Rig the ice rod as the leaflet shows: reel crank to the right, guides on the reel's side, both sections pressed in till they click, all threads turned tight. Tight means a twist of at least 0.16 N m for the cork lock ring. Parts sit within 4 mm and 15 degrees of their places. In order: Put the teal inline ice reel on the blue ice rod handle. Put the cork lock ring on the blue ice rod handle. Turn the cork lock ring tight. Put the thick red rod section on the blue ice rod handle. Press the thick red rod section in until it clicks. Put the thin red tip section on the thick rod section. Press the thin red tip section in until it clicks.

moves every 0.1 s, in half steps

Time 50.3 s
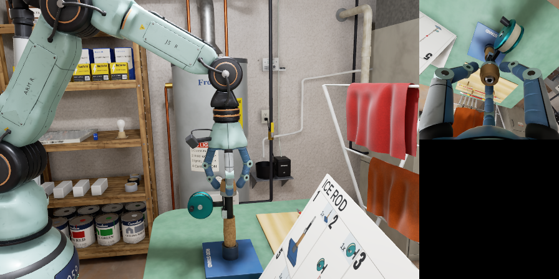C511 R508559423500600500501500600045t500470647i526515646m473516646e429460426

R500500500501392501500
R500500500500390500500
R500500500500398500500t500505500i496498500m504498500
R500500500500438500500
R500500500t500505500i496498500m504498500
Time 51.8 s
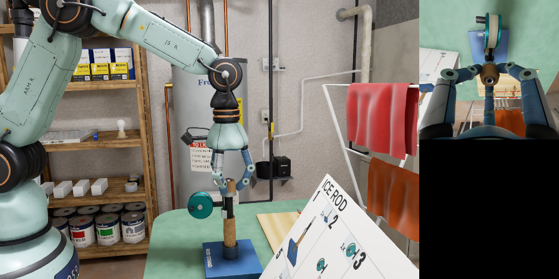C511 R508559423500600500556500583031t500478646i521511646m480512646e429461426

R501500501500608500500
R503498500500608500500
R503498500500608500500
R503500500500610500500
R503498500500608500500
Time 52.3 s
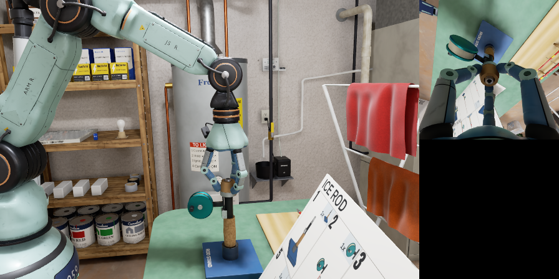C511 R508559423500600500600500494030t500477646i521511646m480511646e430461426

R503498500500608500500
R503498500499610499500
R501498499499608499500
R501498499500608500500i484494493m515493493
R501498499500608500500
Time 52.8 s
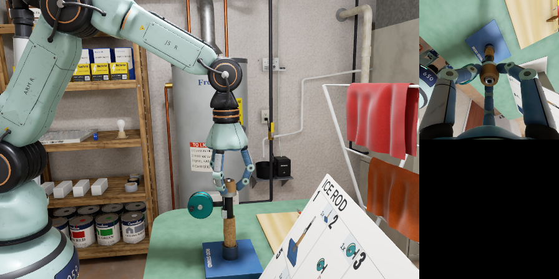C511 R508559423500600500546500411030t500477646i521511646m480511646e429461426

R501498499500610500500
R501498499500610500500
R501498499500608500500
R501498499497610500500
R501498499497610500500
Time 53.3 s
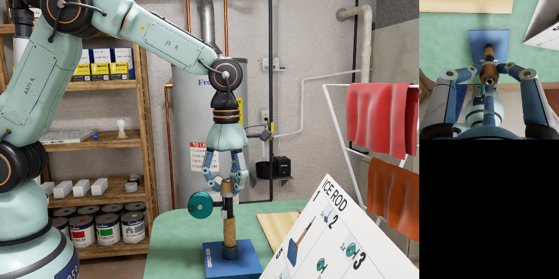C511 R508559423500600500446500416030t500477646i521511646m479512646e430461426

R501498499500610500500
R500498497500608500500
R500498497500602500500
R500498497500562500500
R499498499500522500500
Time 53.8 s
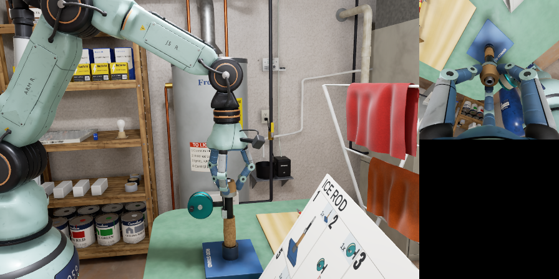C511 R508559423500600501402500480031t500478646i520512646m479512646e430461426

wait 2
R499498499500500500500t500506498i492496497m508496497
Rt500499500i499500500m501500500
Rt500498500i502501500m498501500
R499500499500492500500t500496500i503502500m497502500
R497500500500454500500t500495500i505503500m496503500
R499500501500412500500t500495500m496503500
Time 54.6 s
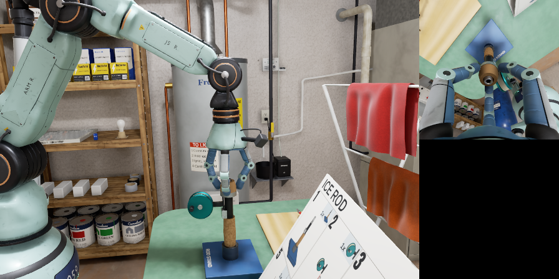C511 R508559423500600500409501457041t500472646i525514646m475514646e429460426

R501500501500396500500m498501500
R500500500500392500500
R500500500500390500500
R500500500500390500500
R500500500500392500500
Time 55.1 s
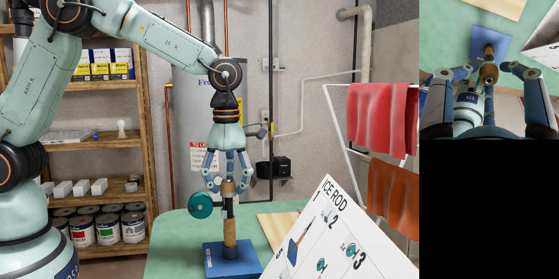C511 R508559423500600500490500400045t500470646i526515646m473515646e429461426

R500500500500392500500
R500500500500390500500
R500500500501392501500
R500500500501392501500
R500500500500390500500
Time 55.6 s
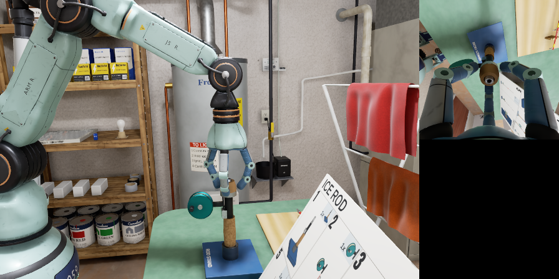C511 R508559423500600500581500441045t500470646i526515646m473515646e429461426

R500500500500390500500
R500500500500390500500
R500500500501390501500
R500500500501394501500
R500500500500394500500
